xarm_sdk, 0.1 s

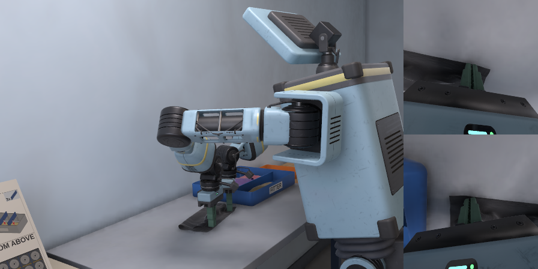R 456 -58 19, 0 -1 -100, -53 85 -1, 3. L 413 118 20, 1 -1 -100, -20 98 -1, 2. Base. Camera -451 1272 534, 60 -78 -14, -79 -60 -5
right.set_servo_cartesian([456.2, -58.0, 19.0, -179.7, -0.3, -148.2])
right.set_gripper_position(20)
left.set_servo_cartesian([413.0, 117.5, 20.4, -179.3, 0.2, -168.6])
left.set_gripper_position(19)
base.move(0.0, 0.0, 0.0)

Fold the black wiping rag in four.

right.set_servo_cartesian([455.8, -58.2, 17.3, -179.7, -0.4, -148.1])
right.set_gripper_position(23)
left.set_servo_cartesian([412.4, 118.0, 17.6, -179.2, 0.2, -168.5])
left.set_gripper_position(0)
base.move(0.1, -0.1, 0.0)
